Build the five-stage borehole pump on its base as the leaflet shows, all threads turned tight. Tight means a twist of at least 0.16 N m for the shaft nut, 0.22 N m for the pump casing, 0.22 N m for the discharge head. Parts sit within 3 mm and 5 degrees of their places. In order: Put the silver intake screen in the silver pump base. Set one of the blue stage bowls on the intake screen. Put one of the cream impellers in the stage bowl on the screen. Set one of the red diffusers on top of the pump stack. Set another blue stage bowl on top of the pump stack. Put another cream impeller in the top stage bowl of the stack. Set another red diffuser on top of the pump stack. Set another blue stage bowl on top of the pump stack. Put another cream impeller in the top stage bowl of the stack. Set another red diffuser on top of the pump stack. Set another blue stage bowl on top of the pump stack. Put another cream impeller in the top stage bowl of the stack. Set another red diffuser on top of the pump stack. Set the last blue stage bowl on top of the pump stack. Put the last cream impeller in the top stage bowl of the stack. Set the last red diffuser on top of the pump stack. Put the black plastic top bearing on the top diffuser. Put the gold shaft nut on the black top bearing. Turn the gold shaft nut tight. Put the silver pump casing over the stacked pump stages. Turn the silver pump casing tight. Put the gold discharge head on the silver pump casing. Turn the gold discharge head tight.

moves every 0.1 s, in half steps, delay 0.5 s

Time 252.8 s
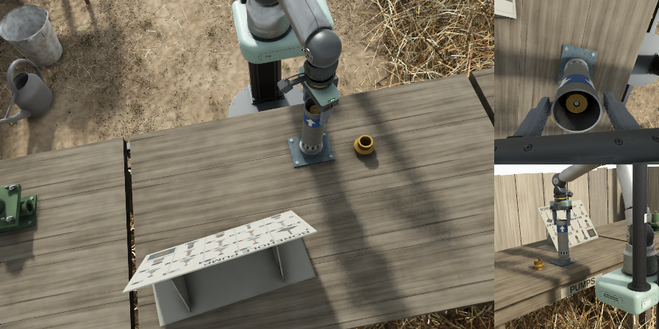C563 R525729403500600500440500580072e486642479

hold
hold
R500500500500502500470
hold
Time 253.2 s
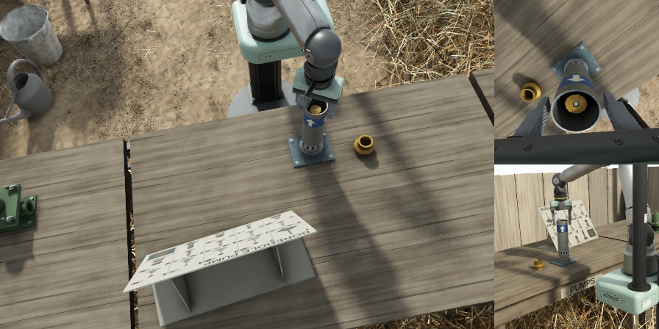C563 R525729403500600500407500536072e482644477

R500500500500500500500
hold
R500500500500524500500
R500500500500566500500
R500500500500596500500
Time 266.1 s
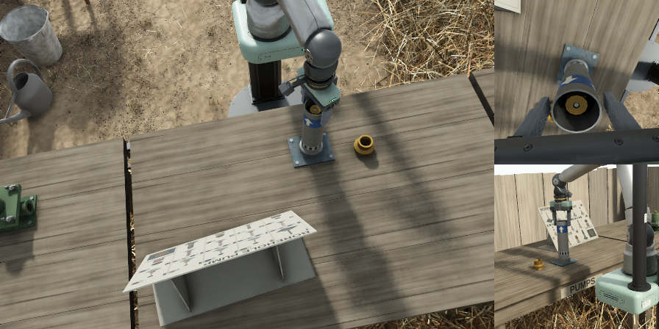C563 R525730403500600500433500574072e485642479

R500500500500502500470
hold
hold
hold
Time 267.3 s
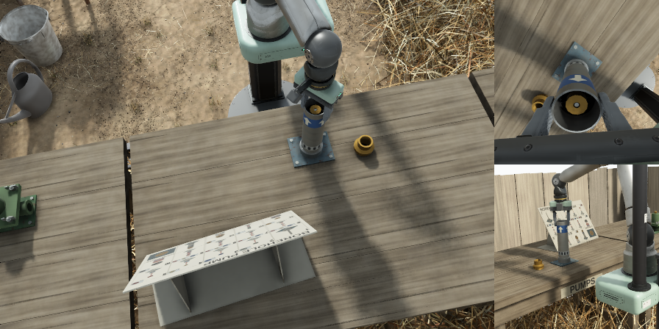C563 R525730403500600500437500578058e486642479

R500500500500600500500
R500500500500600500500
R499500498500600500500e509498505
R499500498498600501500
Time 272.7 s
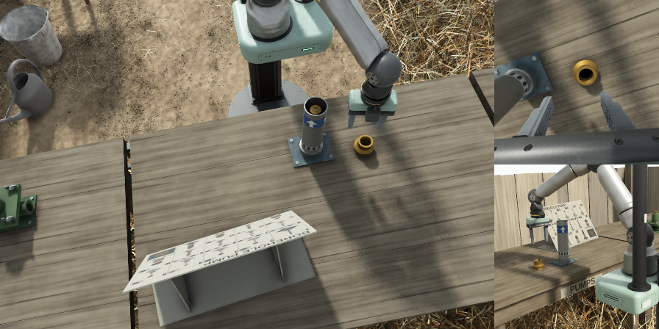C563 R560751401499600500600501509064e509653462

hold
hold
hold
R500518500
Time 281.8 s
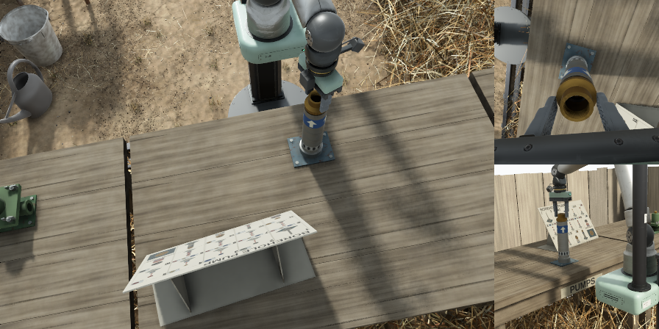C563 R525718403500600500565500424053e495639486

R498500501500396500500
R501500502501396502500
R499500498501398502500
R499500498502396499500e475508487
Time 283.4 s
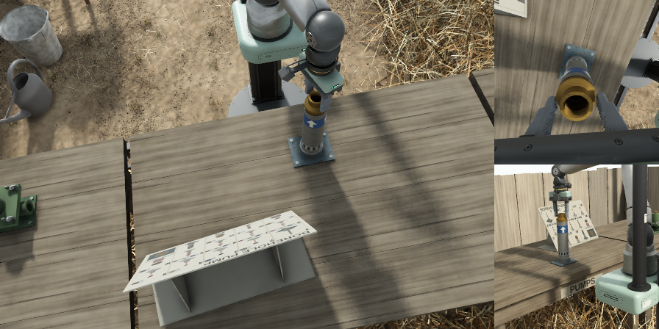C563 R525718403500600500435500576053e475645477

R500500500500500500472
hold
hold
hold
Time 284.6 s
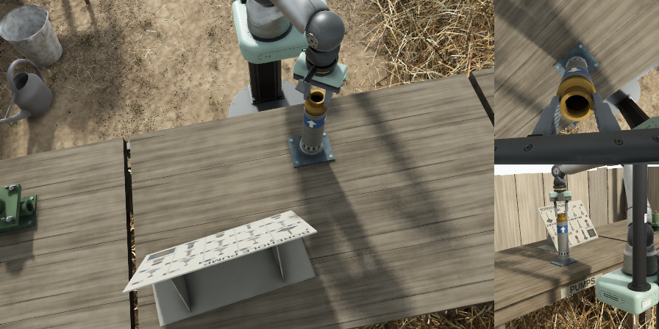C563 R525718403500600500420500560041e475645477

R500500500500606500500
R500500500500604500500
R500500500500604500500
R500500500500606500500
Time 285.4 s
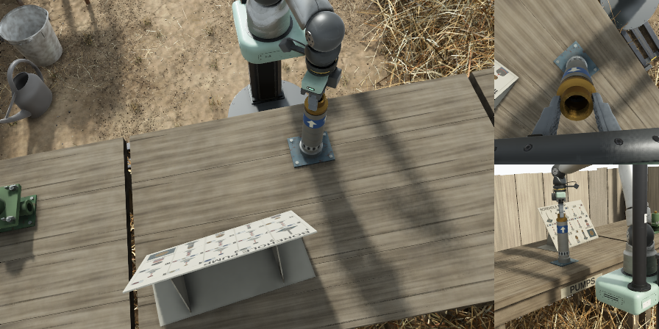C563 R525718403500600500561500579041e488640483

R500500500500606500500
R500500500500606500500
R500500500500606500500
R500500500500606500500
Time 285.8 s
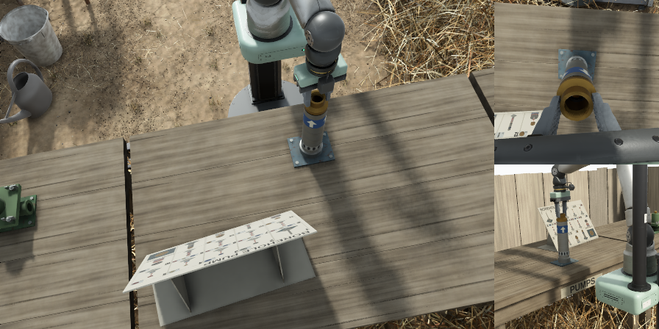C563 R525718403500600500599500510041e492639484

R500500500500606500500
R500500500500606500500e505500502
R500500500500606500500
R500500500500606500500
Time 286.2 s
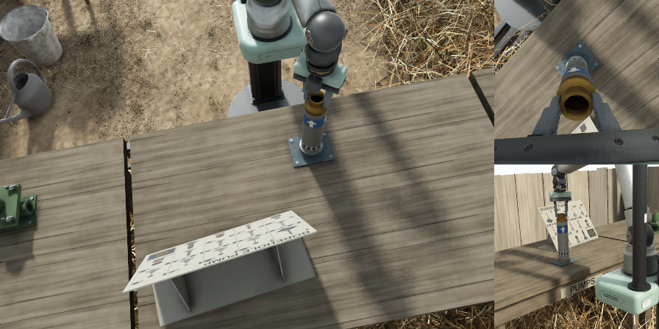C563 R525718403500600500576500435041e495638486

R500500500500598500500
R500500500500560500500
R500500500500522500500
hold
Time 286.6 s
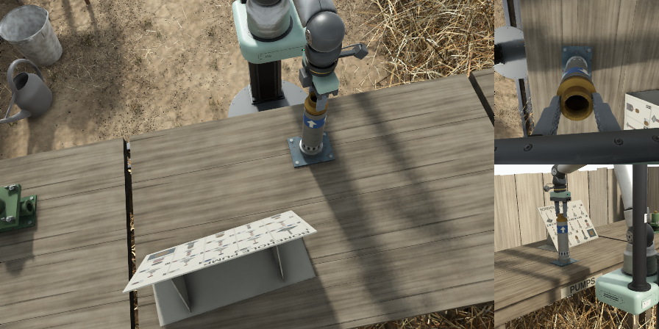C563 R525718403500600500506500400041e497638486

hold
R500500500500498500513
hold
R500500500500500500500
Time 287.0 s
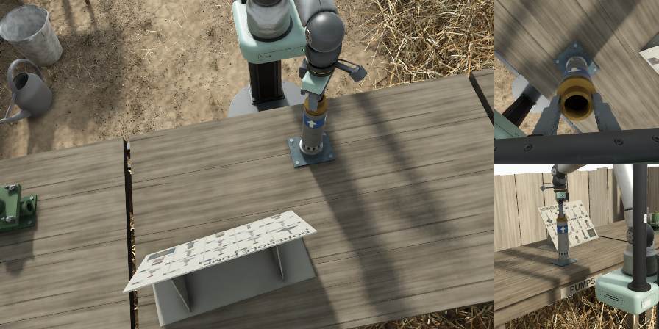C563 R525718403500600500452500412041e499638487

hold
R500500500500492500500
R500500500500456500500
R500500500500418500500
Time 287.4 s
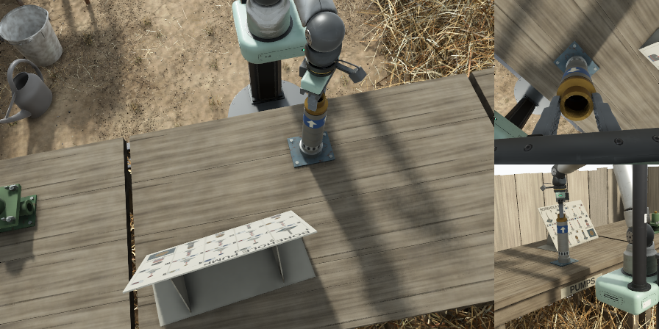C563 R525718403500600500452500413054e499638487

R500500500500400500500
R500500500500398500500
R500500500500396500500e482502494
R500500500500396500500
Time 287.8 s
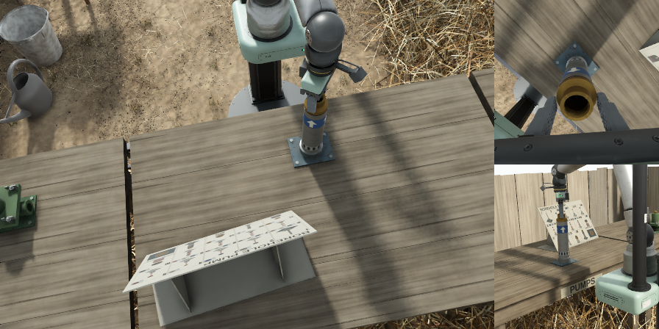C563 R525718403500600500457500410054e498638487

R497500499500398500500
R501500502500396500500
R500500500500396500500
R500500500500398500500
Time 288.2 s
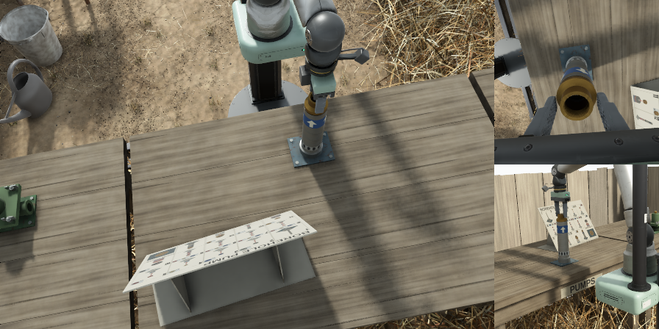C563 R525718403500600500530500405054e496638486

R500500500500398500500
R500500500500396500500e481506491
R500500500501396502500
R500500500501396502500
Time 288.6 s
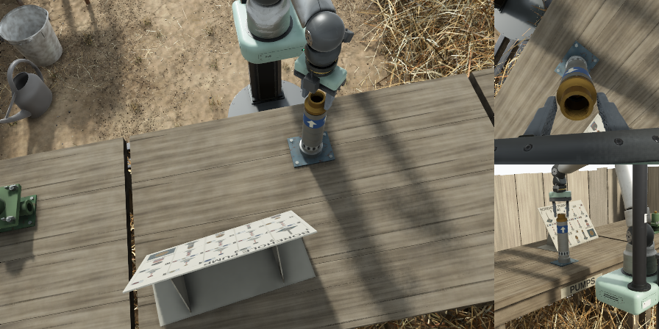C563 R525718403500600500589500454054e493639485

R500500500500396500500
R500500500500396500500
R500500500500398500500e474508489
R500500500500398500500
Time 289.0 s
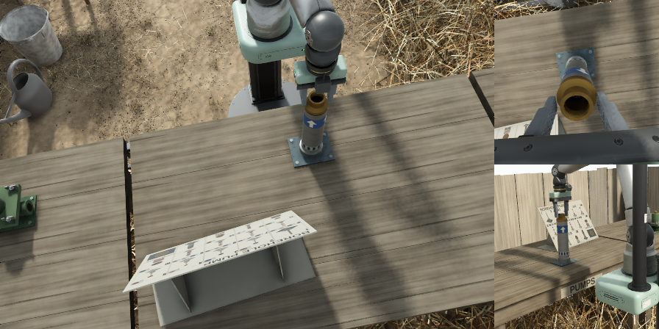C563 R525718403500600500595500530054e490640484

R497500499500396500500
R500500500500396500500
R500502500500398500500e469514483
R500502500500396500500
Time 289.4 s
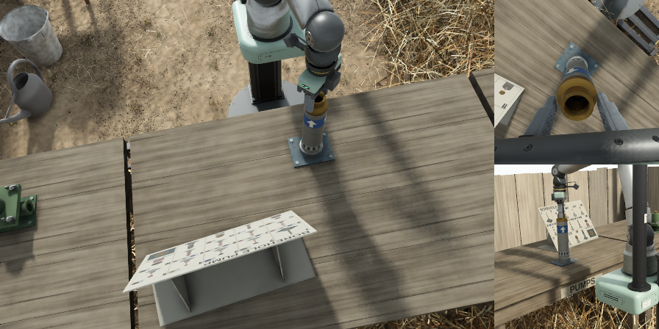C563 R525718403500600500546500589054e486641482

R500500500500396500500
R500500500500404500500
R500500500500440500500
hold
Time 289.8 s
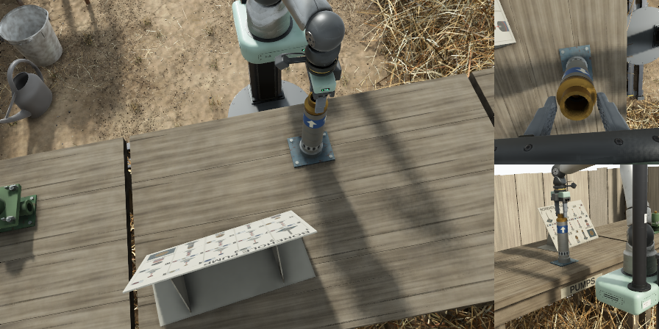C563 R525718403500600500470500595054e479643479

hold
hold
R500500500500500500471
hold
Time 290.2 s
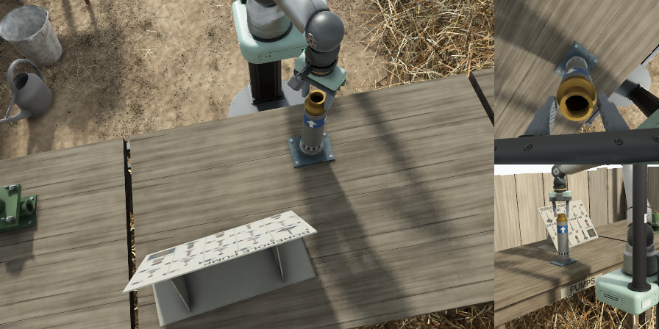C563 R525718403500600500414500552054e473646476

hold
hold
R500500500500508500500
R500500500500546500500e510494504
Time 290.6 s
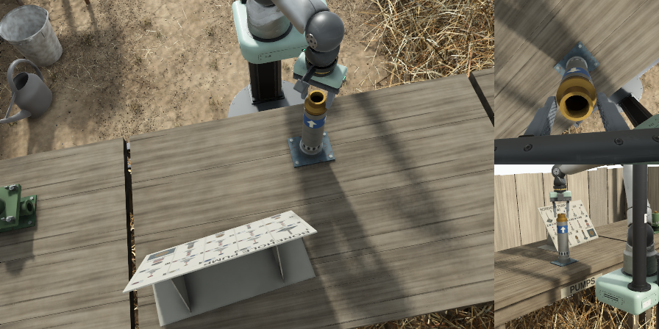C563 R525718403500600500413500549052e473646476

R500500500500584500500
R500500500500602500500
R500500500500606500500
R500500500500606500500
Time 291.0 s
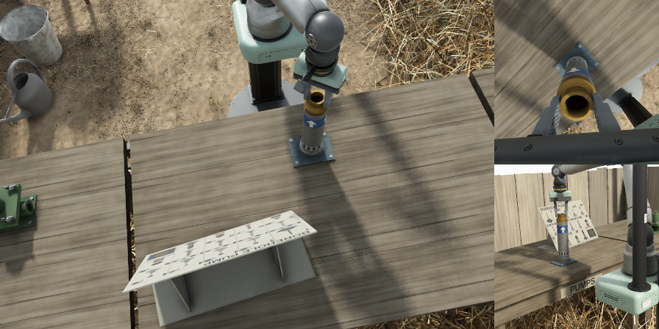C563 R525718403500600500414500550041e474646476

R500500500500606500500
R500500500500606500500
R500500500500606500500
R500500500500606500500e518496506
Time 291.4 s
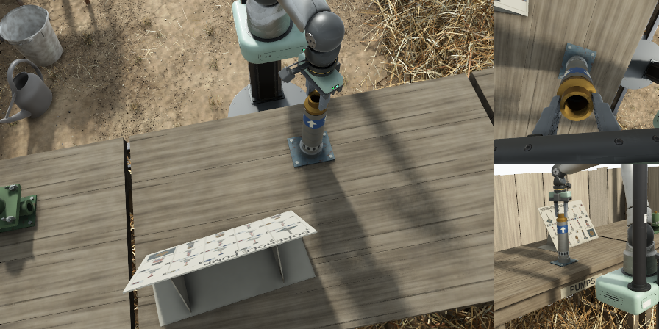C563 R525718403500600500468500595041e480643480

R500500500500606500500
R500500500500606500500
R500500500500604500500
R500500500500604500500
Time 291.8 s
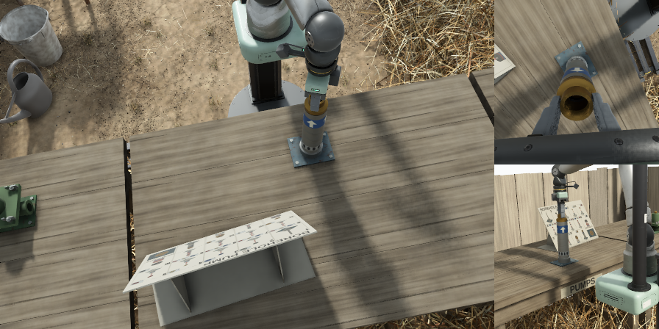C563 R525718403500600500545500589041e487640483

R500500500500606500500
R500500500500606500500
R500500500500606500500
R500500500500606500500
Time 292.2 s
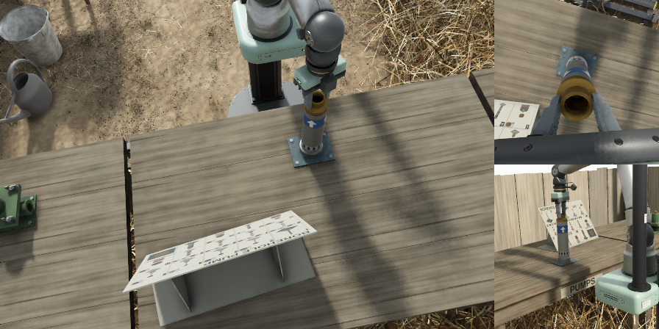C563 R525718403500600500596500530041e491639484

R500500500500606500500e505498502
R500500500500606500500
R500500500500606500500
R500500500500606500500
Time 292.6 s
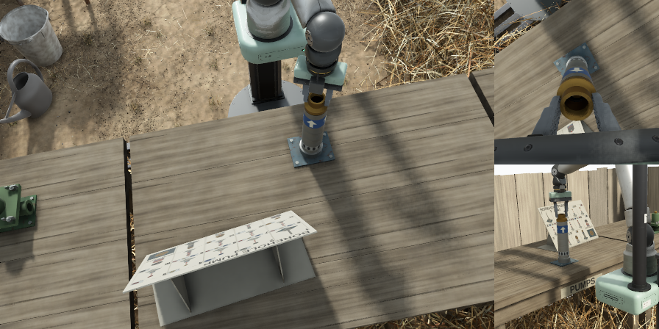C563 R525718403500600500588500452041e494639485

R500500500500606500500
R500500500500606500500
R500500500500598500500
R500500500500562500500
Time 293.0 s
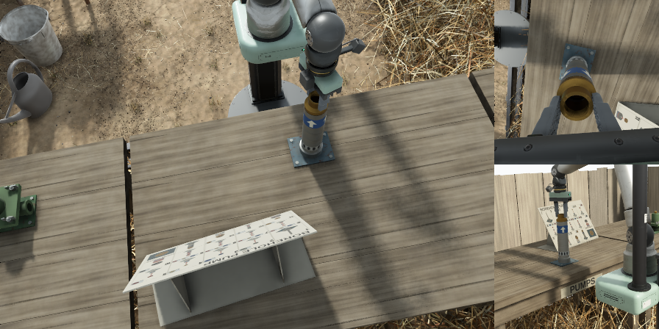C563 R525718403500600500526500403041e496638486

hold
hold
hold
R500500500500500500513
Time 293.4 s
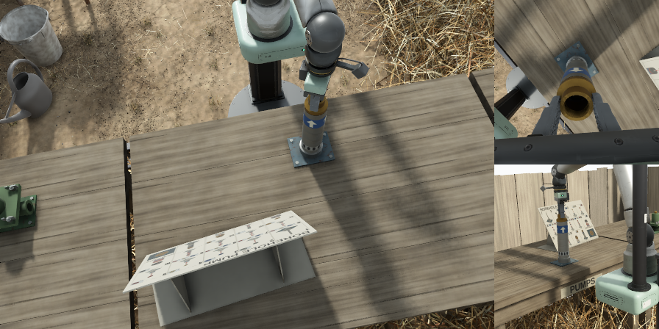C563 R525718403500600500451500413041e499638487

hold
hold
hold
R498500501500476500500
R498500501500434500500
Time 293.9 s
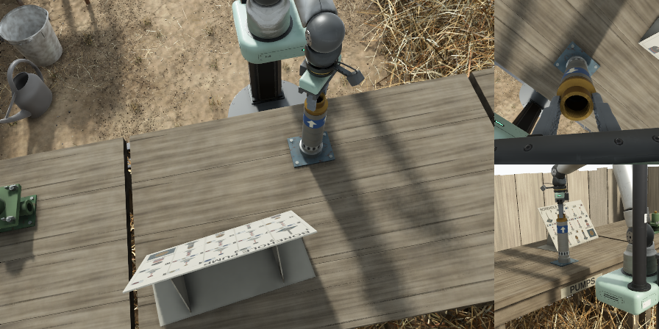C563 R525718403500600500442500418041e499638487

R500500500500406500500e486500497
R502500499500398500500
R500500500500398500500
R500500500500396500500
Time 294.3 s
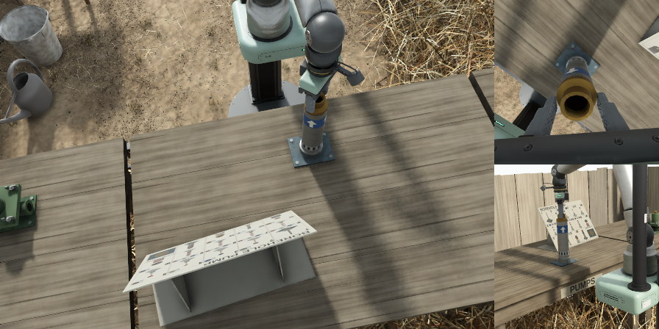C563 R525718403500600500444500417054e499638487

R500500500500396500500
R500500500500396500500
R500500500500396500500
R500500500500398500500e482504492
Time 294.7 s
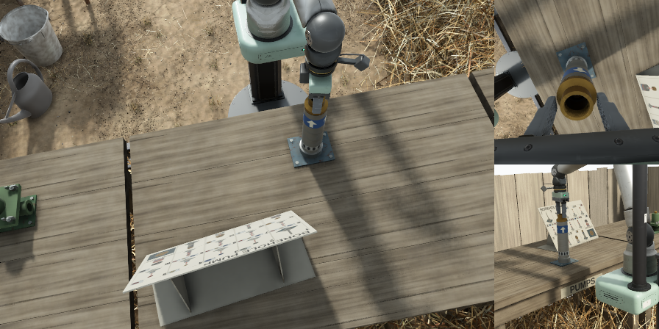C563 R525718403500600500510500401054e497638486

R500500500500396500500
R500500500500396500500
R500500500500396500500
R500500500500398500500
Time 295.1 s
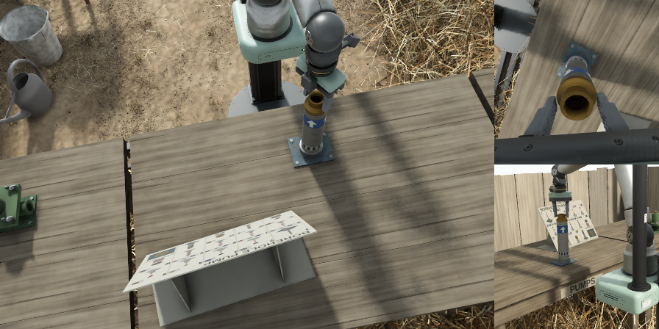C563 R525718403500600500578500437054e495638486

R500500500500398500500
R500500500501396502500e478508490
R500500500501396502500
R500500500500398500500
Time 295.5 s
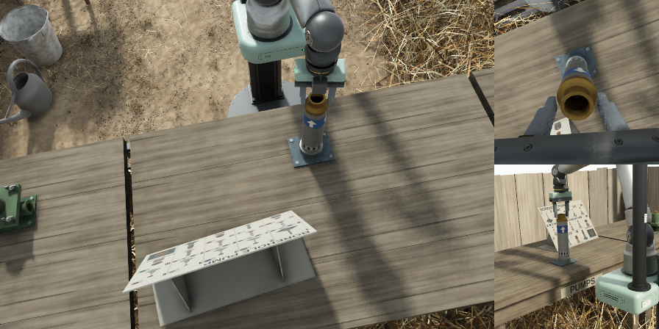C563 R525718403500600500599500511054e491639484

R500500500500398500500
R498500501500396500500e472510486
R500500500500396500500
R500500500500396500500
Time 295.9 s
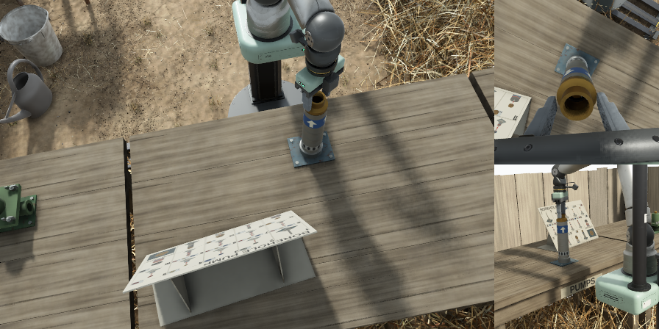C563 R525718403500600500563500578054e487640483

R500502500500398500500
R500500500500398500500
R500500500500420500500e471516482
R500500500500462500500
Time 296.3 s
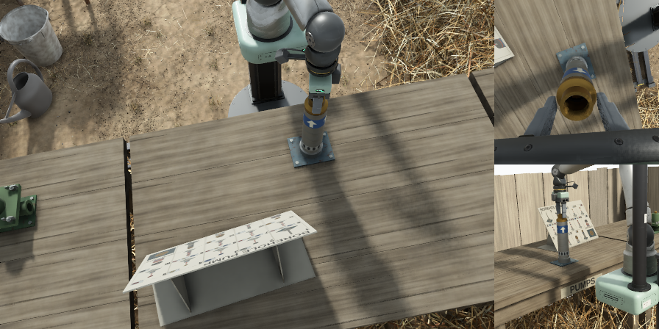C563 R525718403500600500490500599054e481642480

hold
R500500500500500500500
hold
R500500500500500500471
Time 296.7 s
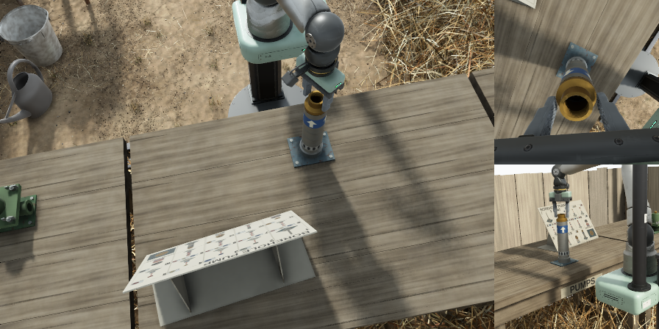C563 R525718403500600500424500565054e475645477

hold
R500500500
hold
R500500500500524500500
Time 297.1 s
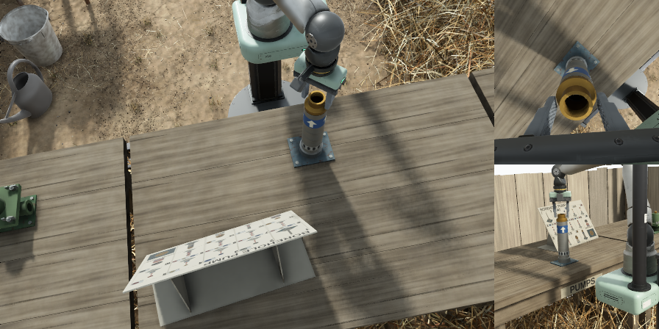C563 R525718403500600500418500557054e474646477

R500500500500564500500
R500500500500590500500
R500500500500598500500
R500500500500600500500
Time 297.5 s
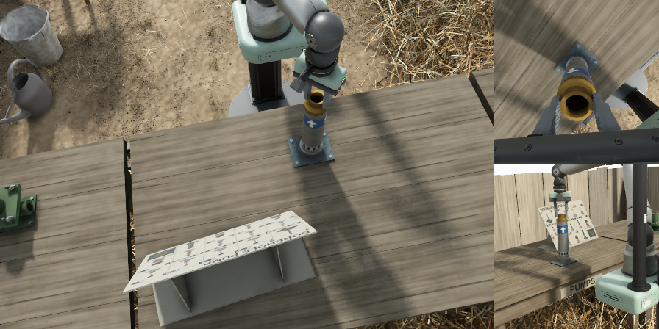C563 R525718403500600500418500557041e474646477

R500500500500600500500
R500500500500600500500e521492509
R500500500500600500500
R500500500500600500500
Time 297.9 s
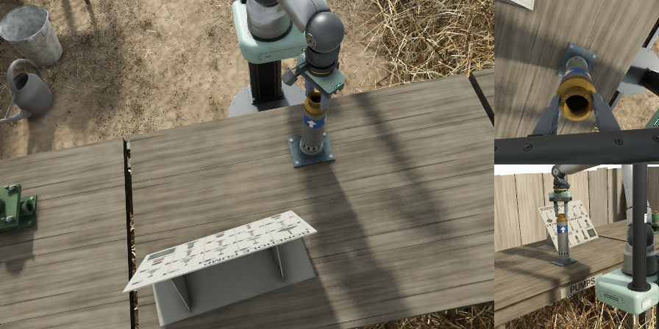C563 R525718403500600500456500590041e481643480

R500500500500600500500
R500500500500600500500
R500500500500600500500
R500500500500600500500
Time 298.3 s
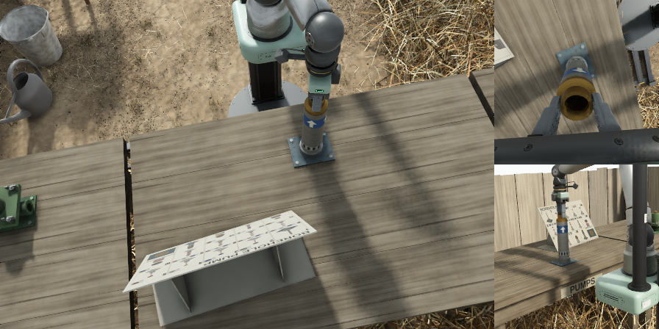C563 R525718403500600500530500595041e486640482

R500500500500600500500
R500500500500600500500e507500501
R500500500500600500500
R500500500500600500500
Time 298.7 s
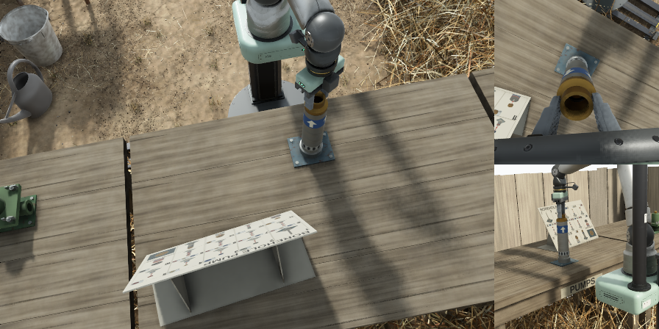C563 R525718403500600500587500549041e491639484

R500500500500600500500
R500500500500602500500
R500500500500602500500
R500500500500598500500
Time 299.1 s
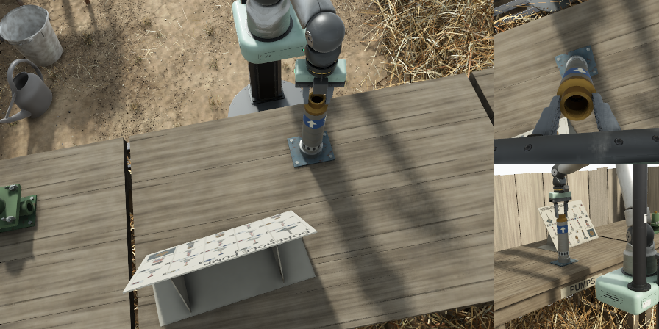C563 R525718403500600500597500475041e493639485

R500500500500594500500
R500500500500588500500
R500500500500580500500
R500500500500574500500
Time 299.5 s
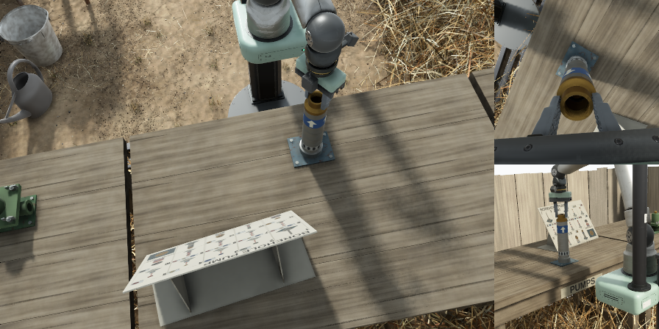C563 R525718403500600500552500415041e496638486

R500500500500568500500
R498500501500560500500
R500500500500550500500
R500500500500534500500
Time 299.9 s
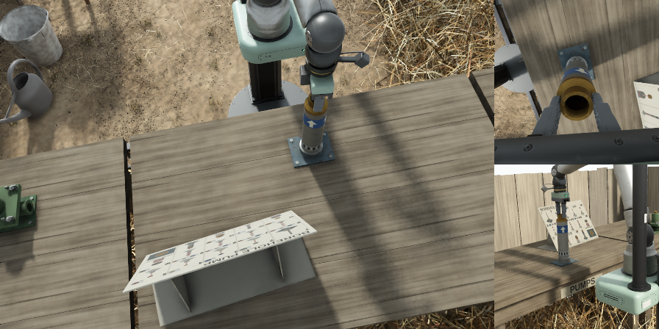C563 R525718403500600500487500401041e498638486

R500500500500516500500
hold
hold
R500500500500506500519
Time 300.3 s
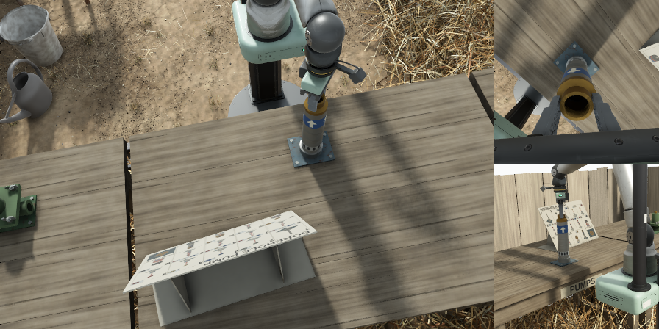C563 R525718403500600500443500418041e500638487

hold
hold
hold
R500498500
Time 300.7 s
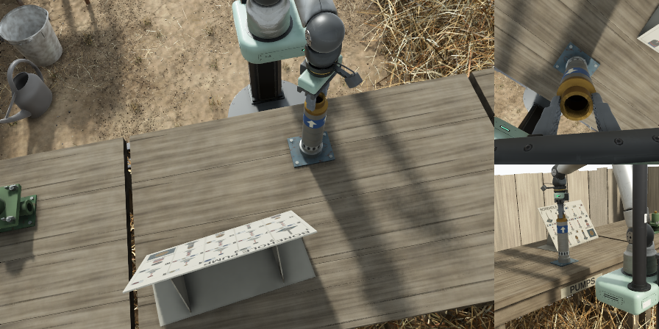C563 R525718403500600500436500423041e500638487

R498490501
R499476503500498500500
R498456510500494500500
R496442517500488500500
